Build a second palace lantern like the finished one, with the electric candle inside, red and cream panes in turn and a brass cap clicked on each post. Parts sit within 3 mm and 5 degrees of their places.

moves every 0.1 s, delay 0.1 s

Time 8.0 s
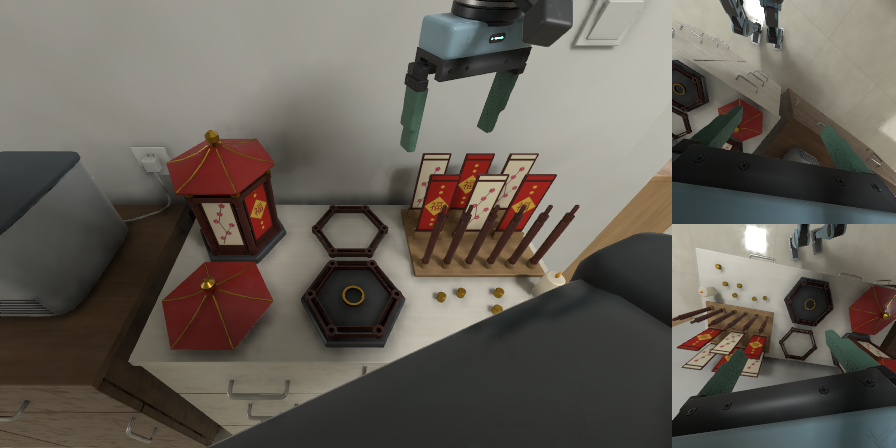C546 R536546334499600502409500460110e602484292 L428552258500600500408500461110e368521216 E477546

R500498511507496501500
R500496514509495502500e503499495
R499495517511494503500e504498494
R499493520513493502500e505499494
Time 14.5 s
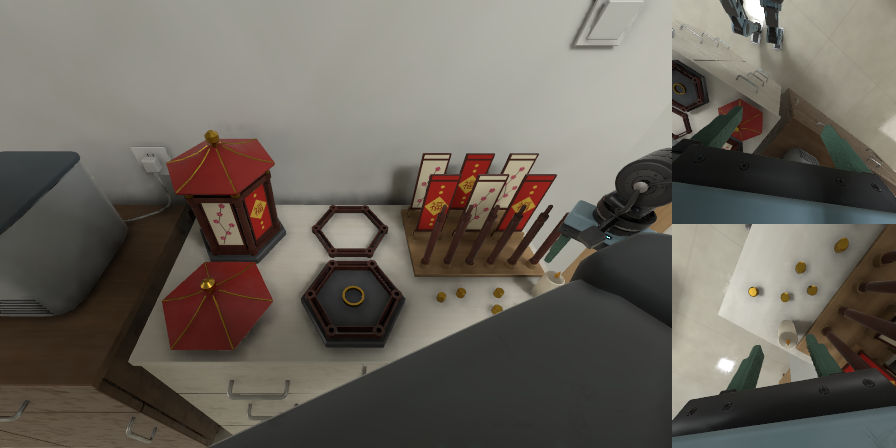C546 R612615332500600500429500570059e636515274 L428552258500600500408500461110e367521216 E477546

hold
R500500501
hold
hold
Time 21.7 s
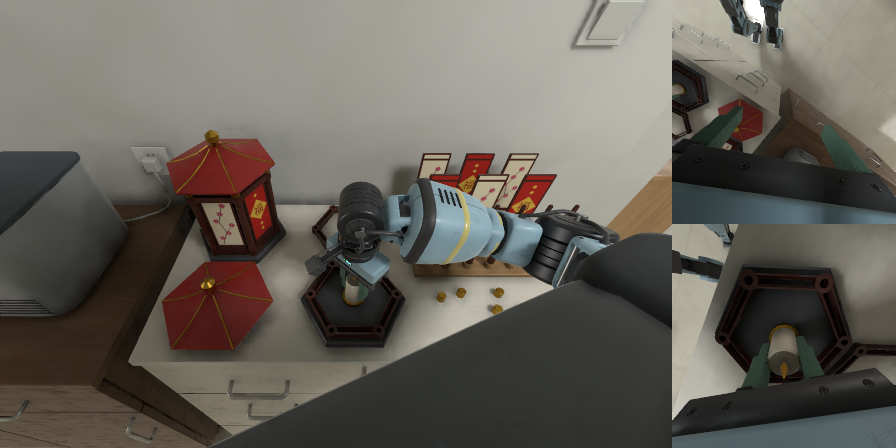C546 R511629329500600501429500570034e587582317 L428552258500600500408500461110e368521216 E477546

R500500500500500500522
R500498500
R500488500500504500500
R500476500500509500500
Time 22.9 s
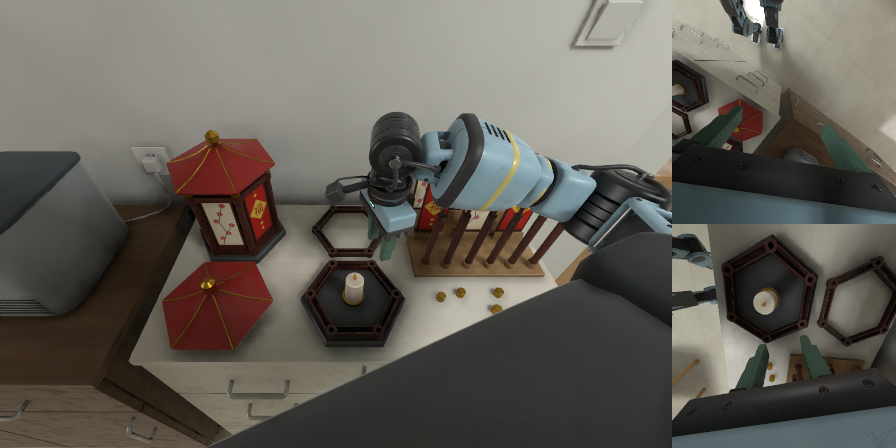C546 R524606339500600500470500595044e596565321 L428552258500600500408500461110e368521216 E477546

R538498528500517500500
R538498525500516500500
R534499515500512500500
R527500506500508500500
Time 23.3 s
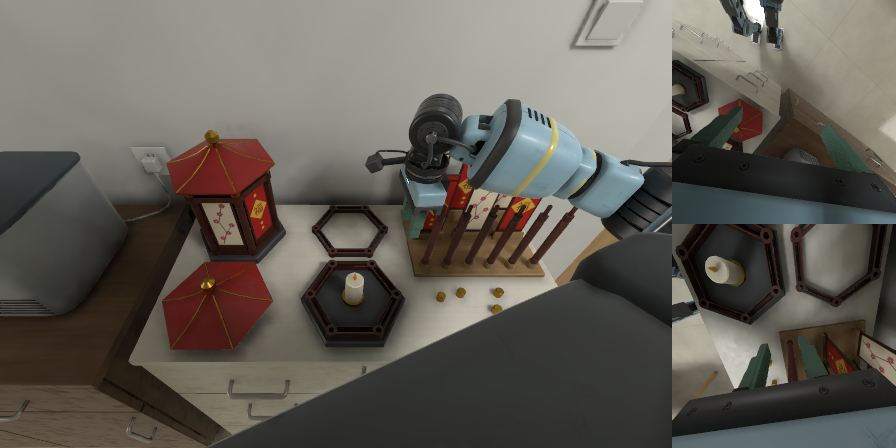C546 R540605351500600500494500600039e606562316 L428552258500600500408500461110e367521216 E477546

R515500501
R505500500
hold
R500500500
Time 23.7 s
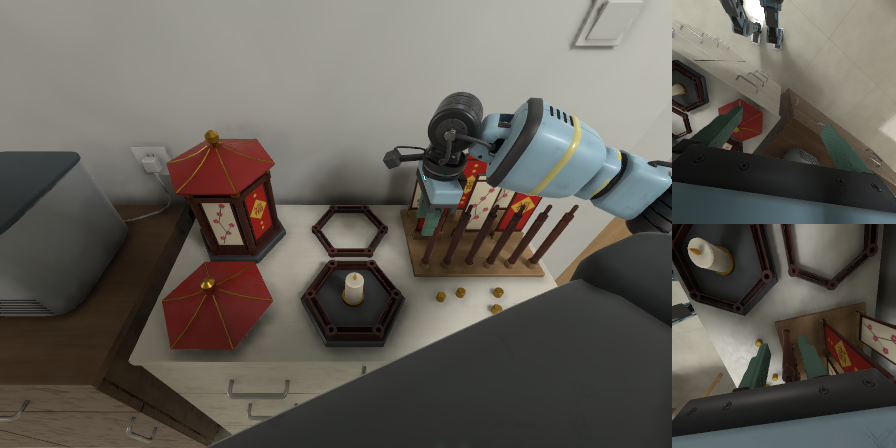C546 R546605352500600500499500600039e612560313 L428552258500600500408500461110e367521216 E477546

hold
hold
R509500500501500500500
R518500500
R518500500
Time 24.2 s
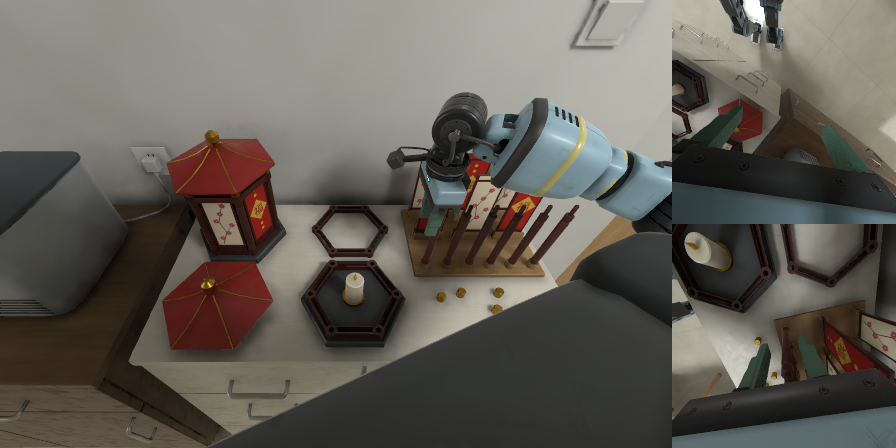C546 R549605352500600500499500600039e613560312 L428552258500600500408500461110e368521216 E477546

R512501500
R505501500
hold
hold
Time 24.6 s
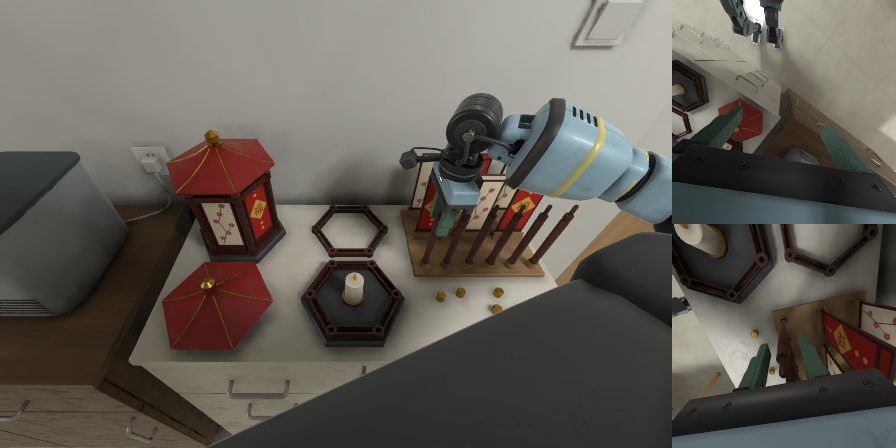C546 R553605352500600500499500600039e617558309 L428552258500600500408500461110e367521216 E477546

R500500499500500500470
hold
hold
hold
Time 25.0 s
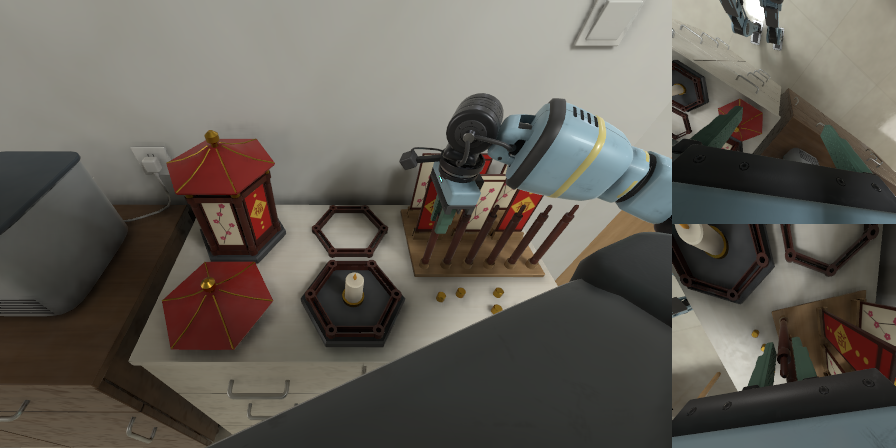C546 R553605351500600501499499600017e617558309 L428552258500600500408500461110e367521216 E477546

hold
hold
R500494500
R500484500500500500492
R493478499
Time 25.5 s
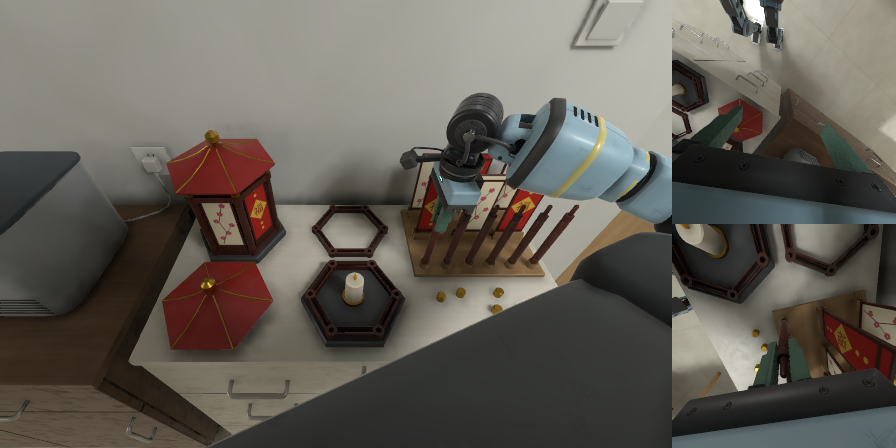C546 R553604351500600500499500600015e617558309 L428552258500600500408500461110e367521216 E477546

R479478496
R464483494
R455492492
R450499490e465502523
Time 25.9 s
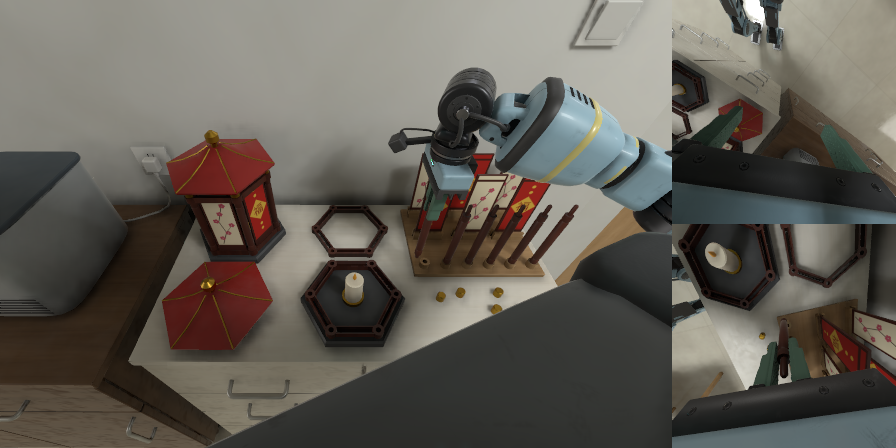C546 R544595350500600501499499600015e610558314 L428552258500600500408500461110e367521216 E477546

R449500488e465495522
R449500486e464491520
R451500484e463494517
R451499482e462494515
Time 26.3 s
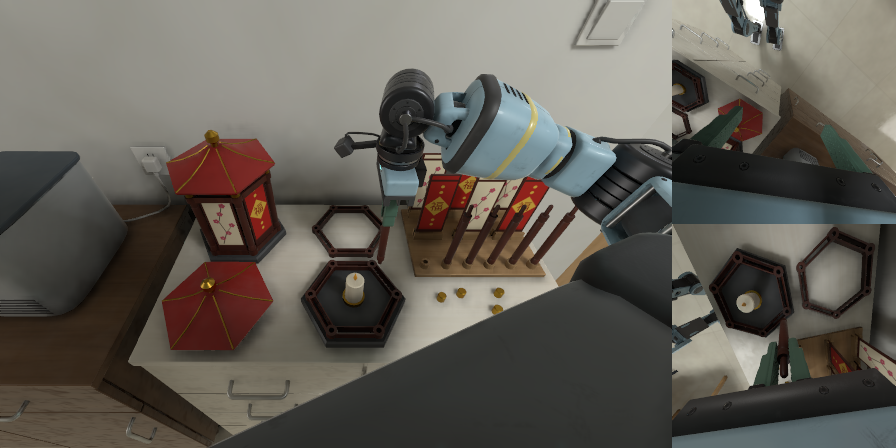C546 R523595344501600501499499600015e595557323 L428552258500600500408500461110e368521216 E477546

R453500480e462493513
R454500478e460495511
R454500476
R461503479
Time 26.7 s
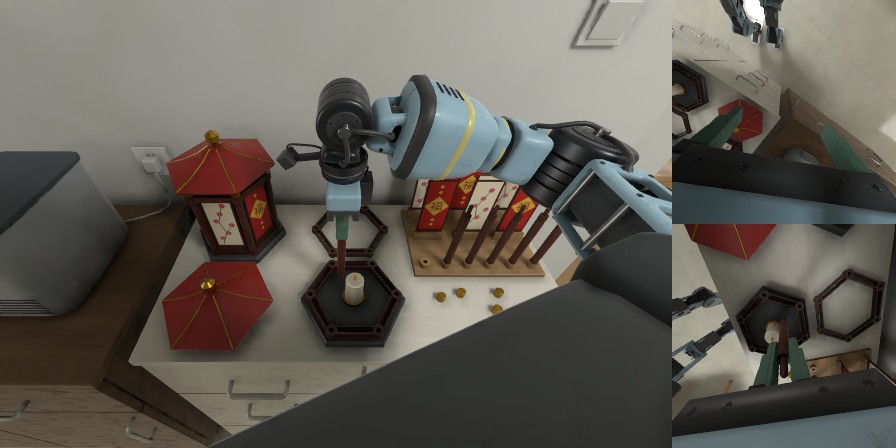C546 R501595335500600501499499600015e577554329 L428552258500600500408500461110e368521216 E477546

R473508486
R485509493500501501500
R494505497
hold
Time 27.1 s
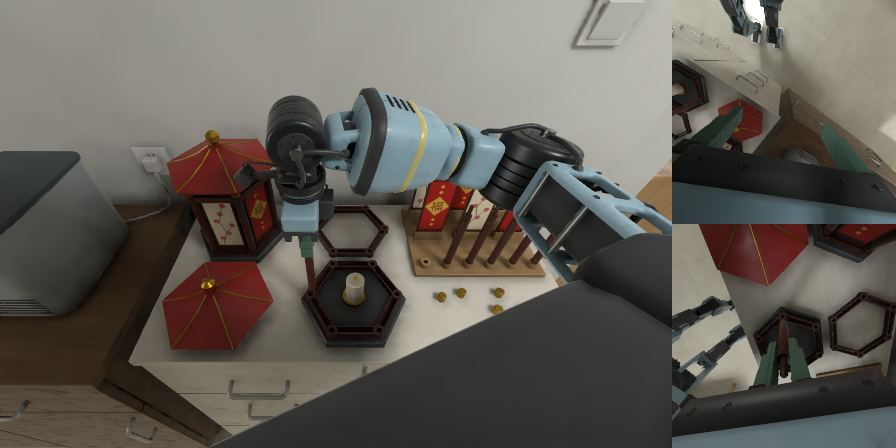C546 R489597328500600501499499600015e565556330 L428552258500600500408500461110e368521216 E477546

hold
hold
hold
R500501500
R500503500
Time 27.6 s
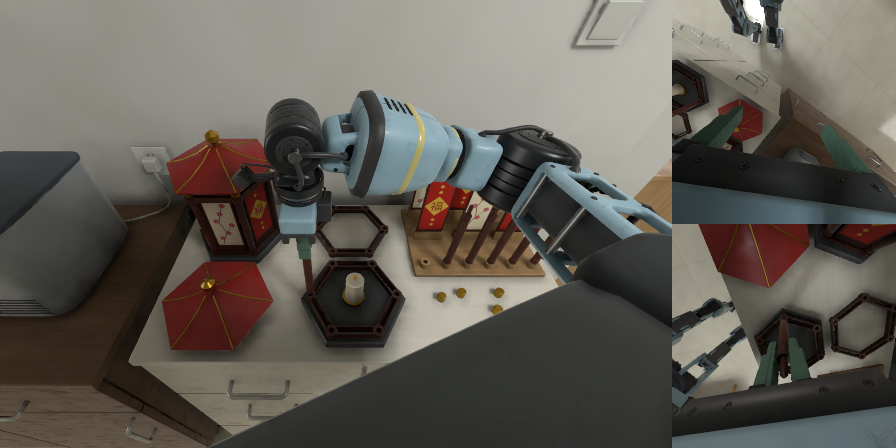C546 R488597328499600501500499600015e565556330 L428552258500600500408500461110e368521216 E477546

R500505500
R500505500
R500505500
R500505500
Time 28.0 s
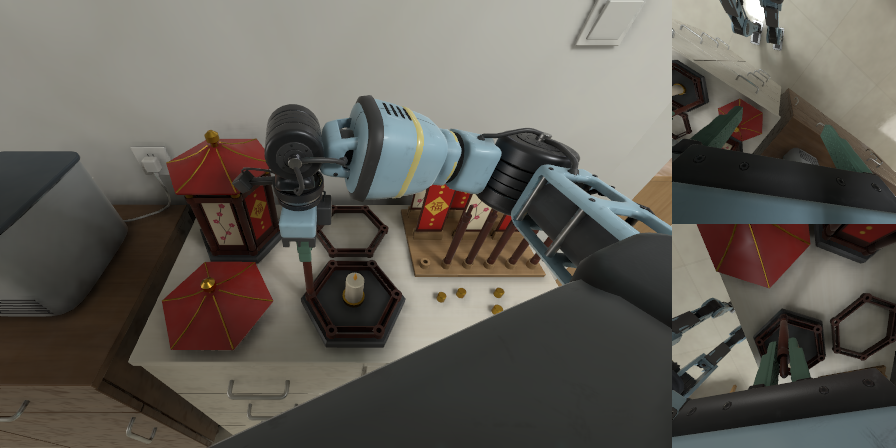C546 R488599328500600501500499600015e565557330 L428552258500600500408500461110e368521216 E477546

R500505500
R500504500
R500505500
R500505500
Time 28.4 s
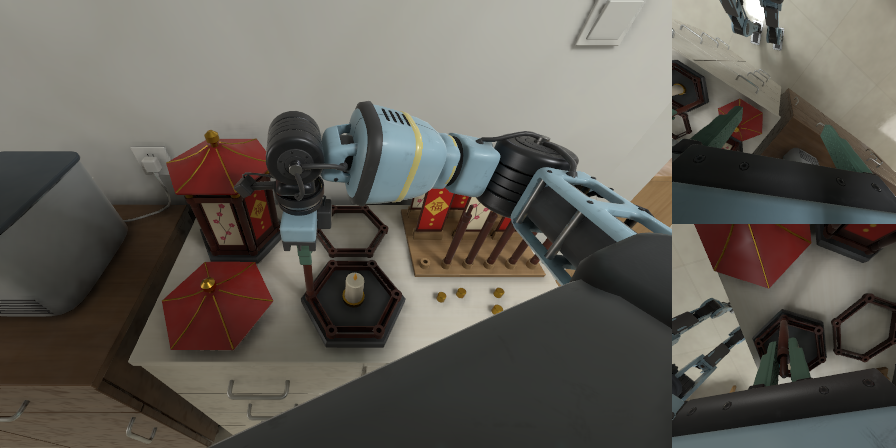C546 R488602328500600501499499600015e565558330 L428552258500600500408500461110e368521216 E477546

R500504500
hold
hold
R500500500500500500523
R502500500
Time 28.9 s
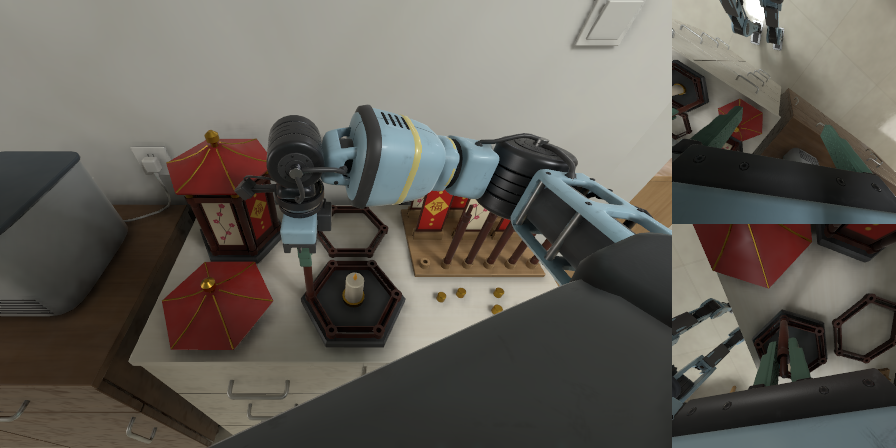C546 R488603328499600501500499600015e565559330 L428552258500600500408500461110e368521216 E477546

R514500501
R528500502
R541500508
R548501515
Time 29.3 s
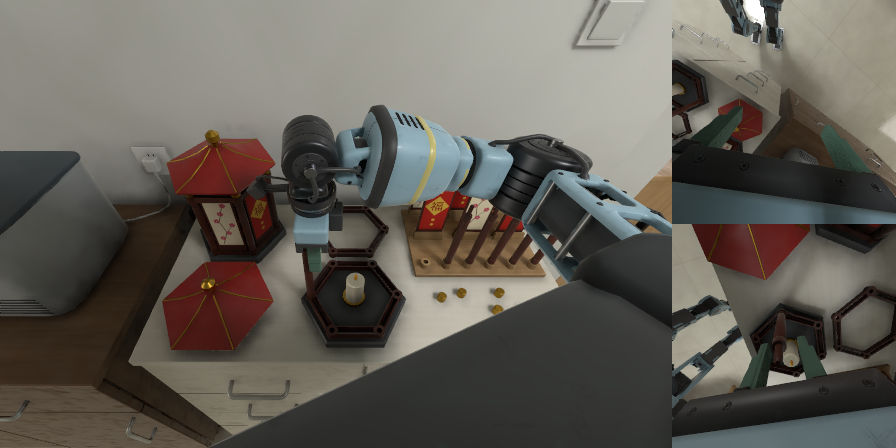C546 R495603329499600501500499600038e571559329 L428552258500600500408500461110e368521216 E477546

R550502521
R550502524499499499500
R549502524
R549502524500500499503
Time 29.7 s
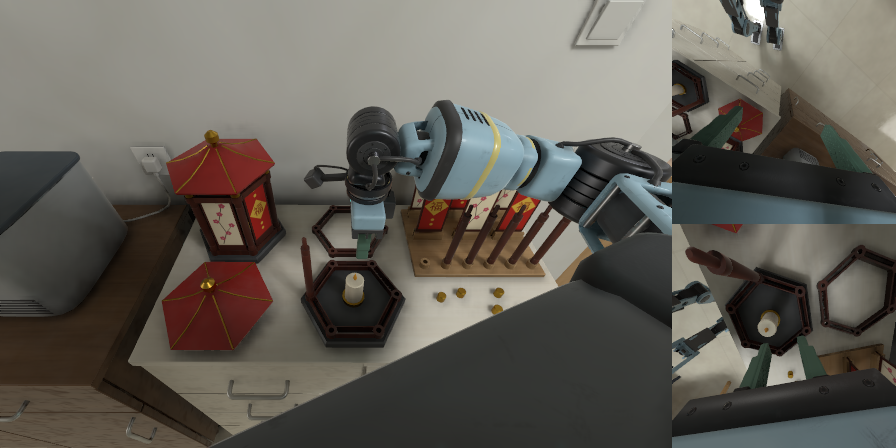C546 R516603337500600500499500600038e591557325 L428552258500600500408500461110e367521216 E477546

R549502524
R550502523
R551501518
R551501512
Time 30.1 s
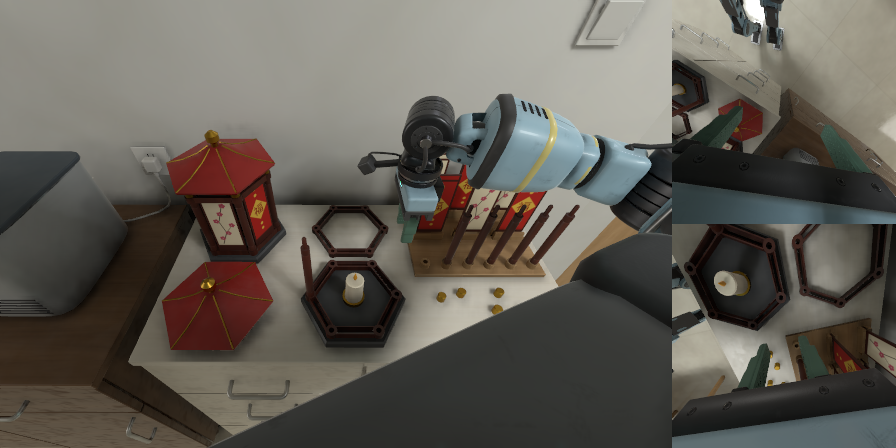C546 R538604348500600500499500600041e608555317 L428552258500600500408500461110e368521216 E477546

R544501506
R534500502
R518500501
R506500500
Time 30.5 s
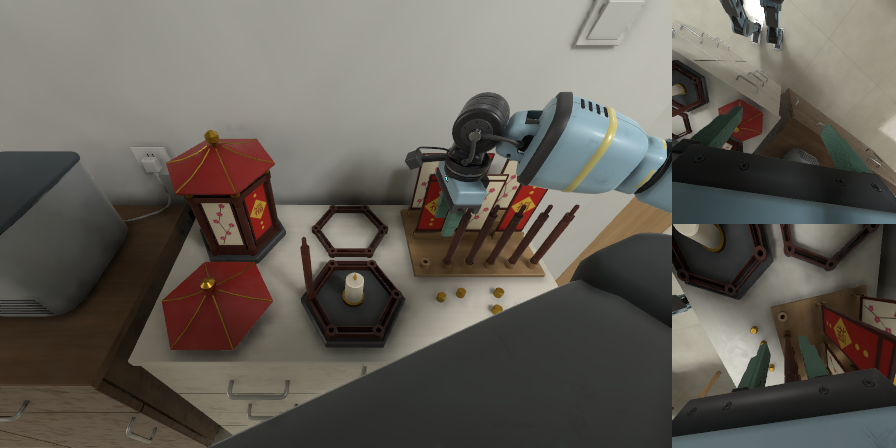C546 R557604351501600500499500600041e620552307 L428552258500600500408500461110e367521216 E477546

hold
R500500500
hold
hold
R509500499
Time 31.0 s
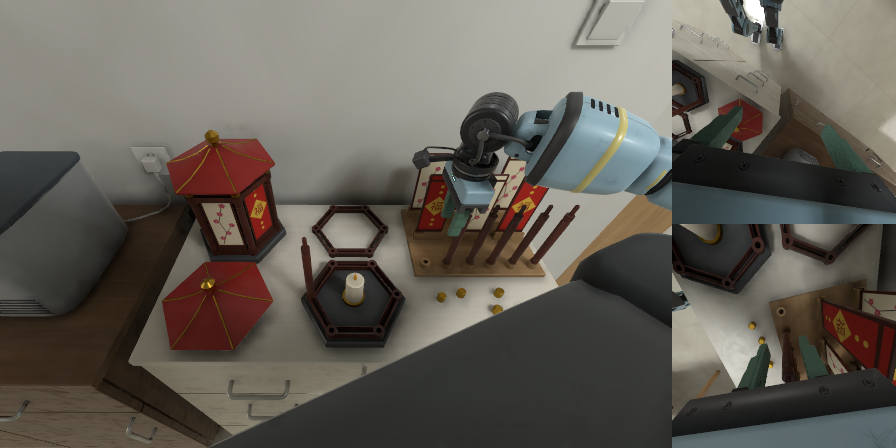C546 R559604352501600500499500600041e621552306 L428552258500600500408500461110e368521216 E477546

R518500499
R518500499
R512500500
R505500500
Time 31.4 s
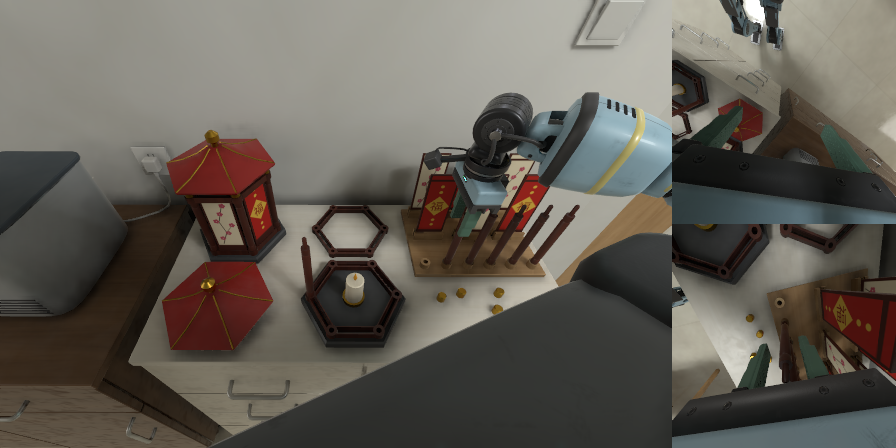C546 R564605351501600500499500600041e624550303 L428552258500600500408500461110e367521216 E477546

hold
R500500500
R500500500500500500469
hold
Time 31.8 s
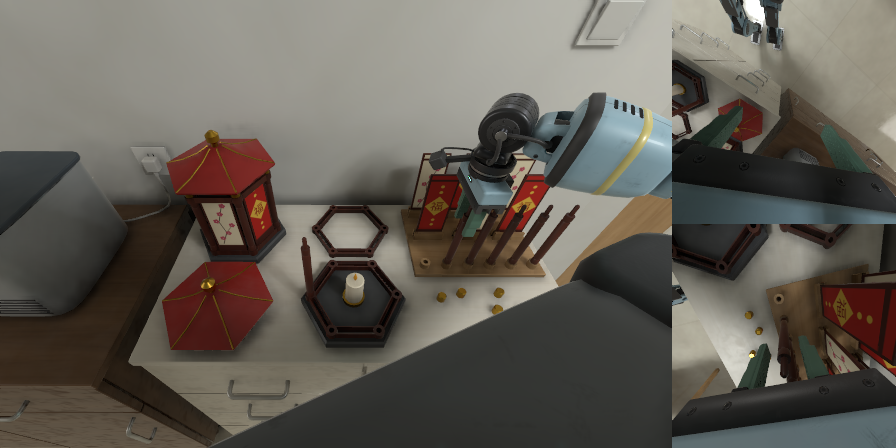C546 R566605351501600500499500600041e625550302 L428552258500600500408500461110e368521216 E477546

hold
hold
hold
hold
R500498501
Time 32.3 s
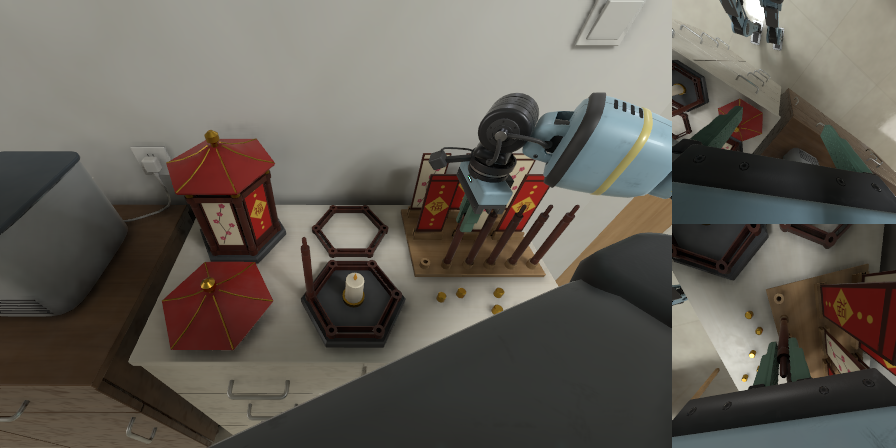C546 R566605351501600500499500600015e625550302 L428552258500600500408500461110e368521216 E477546

R500490501500500501490
R498481500
R487477499e493494508
R474479498
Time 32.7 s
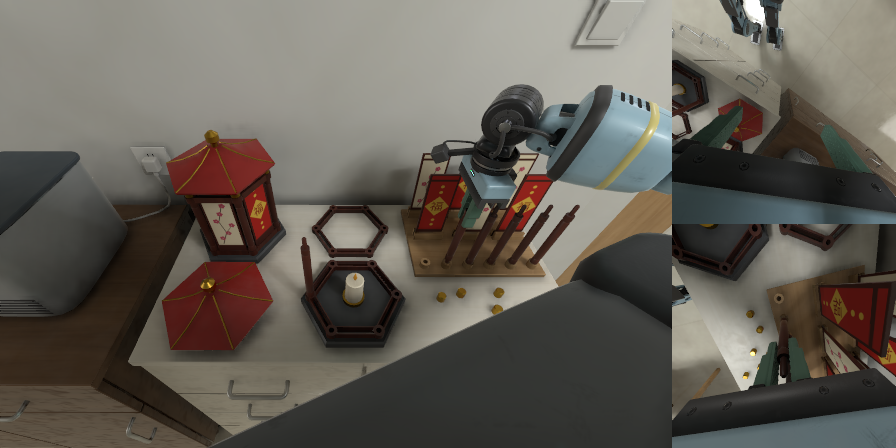C546 R565600351500600500499500600015e625549302 L428552258500600500408500461110e367521216 E477546

R461487499
R453497498
R449500498
R450500498
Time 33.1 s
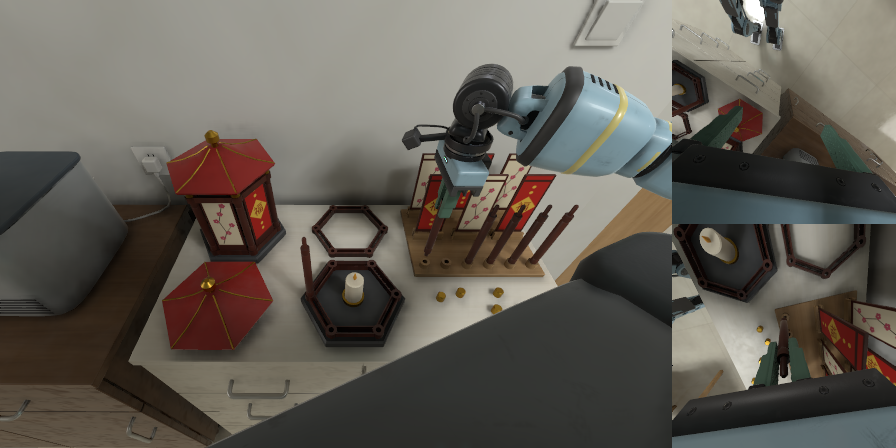C546 R549595351500600500499500600015e615550312 L428552258500600500408500461110e367521216 E477546

R450500498
R449500498e460502523
R450500498
R450500498
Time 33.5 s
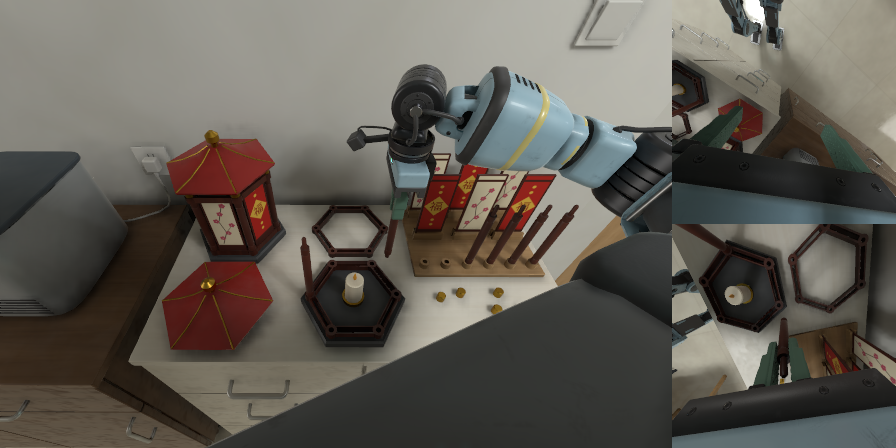C546 R527595350500600500499500600015e598552323 L428552258500600500408500461110e367521216 E477546

R450500498
R452501498
R464506498
R478510499
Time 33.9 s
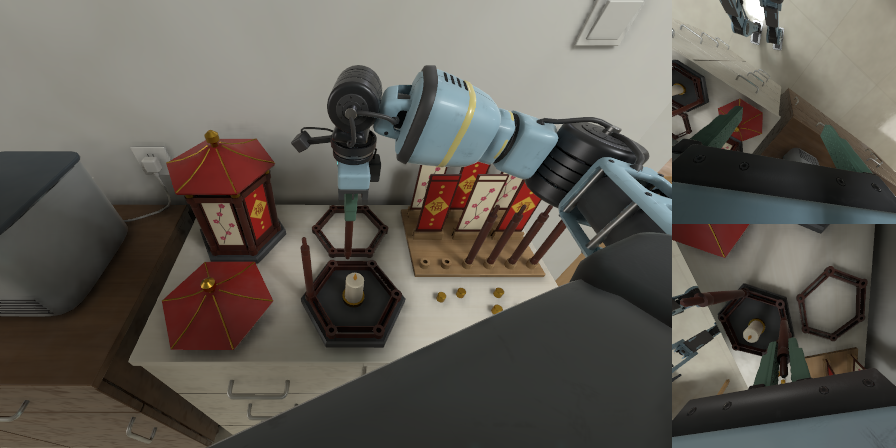C546 R505595348500600500499500600015e579553329 L428552258500600500408500461110e368521216 E477546

R490508500
hold
hold
R500500499
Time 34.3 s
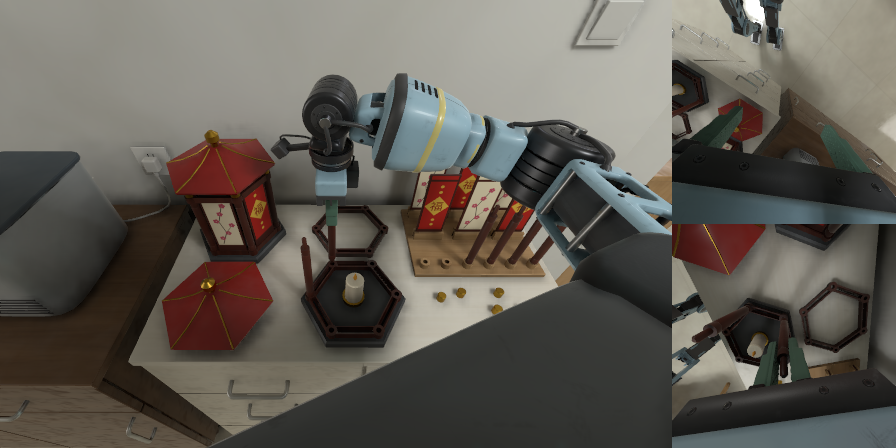C546 R499598348500600500499500600015e573555330 L428552258500600500408500461110e367521216 E477546

hold
R500500500
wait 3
R500502500
R501504500
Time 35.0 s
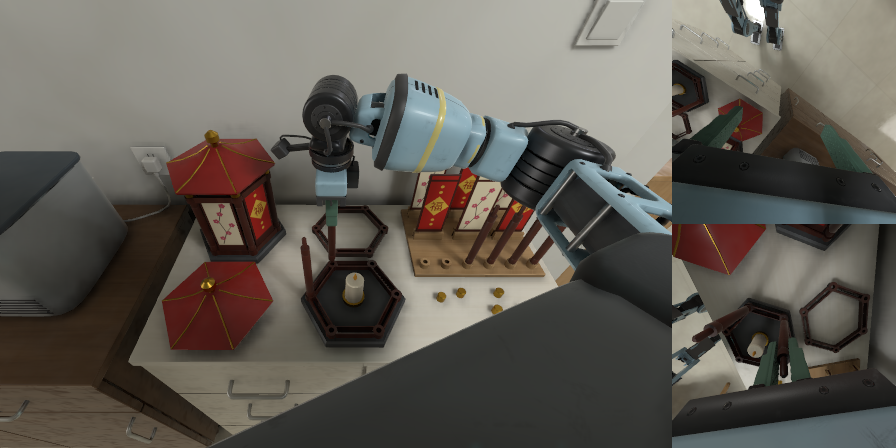C546 R499598348500600500499500600015e573555330 L428552258500600500408500461110e368521216 E477546

R501505500
R501504500
R500504499
R500505500
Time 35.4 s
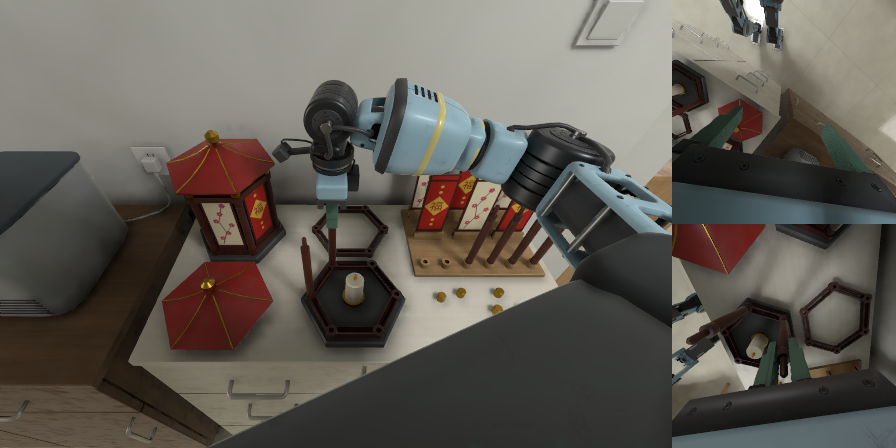C546 R500600348500600500499500600015e574556330 L428552258500600500408500461110e368521216 E477546

R500505500
R500504500
R500504500
R500505500
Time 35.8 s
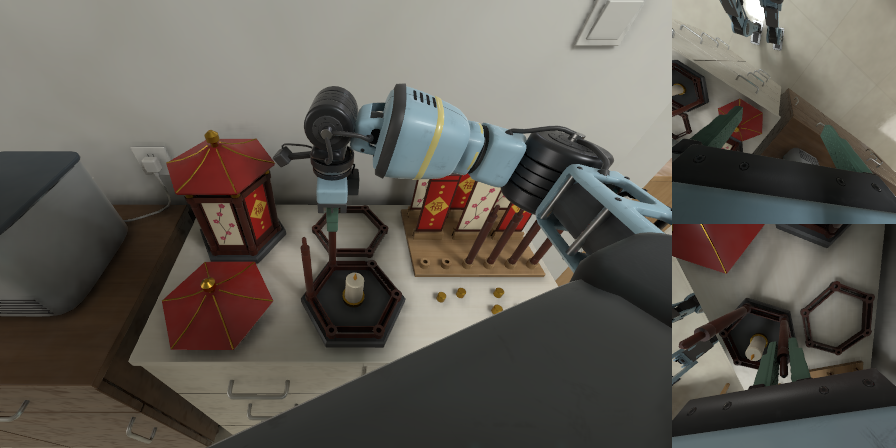C546 R500602348500600500499500600015e574557329 L428552258500600500408500461110e368521216 E477546

hold
hold
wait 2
R500501500500500500523
hold
